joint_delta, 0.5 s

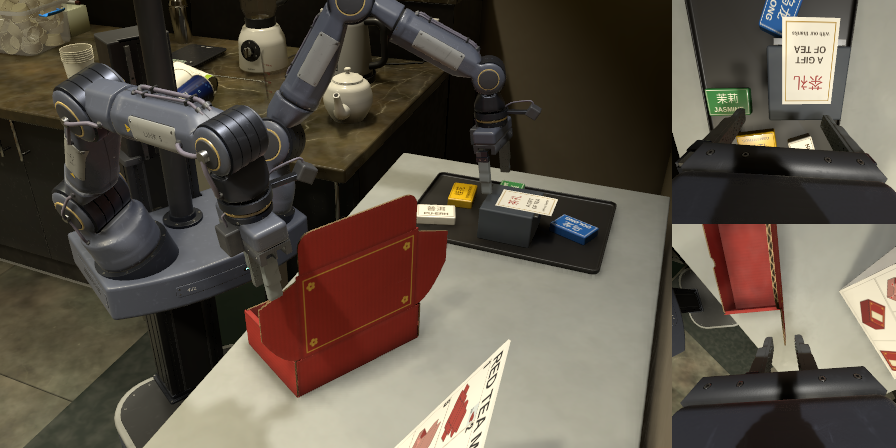R joints -19 44 -6 46 -8 93 -76, 584 -114 240, 0 13 -99, 100 0 -1, 30. L joints 38 15 -9 88 -8 54 -19, 375 562 106, 16 5 -99, 42 -90 2, 110. Torso joints 448. Base. Camera 1287 -464 796, -71 48 -51, 57 82 -3

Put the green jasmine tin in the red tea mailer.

R501507502487497509488500 L598575464354542589421500 B500500500
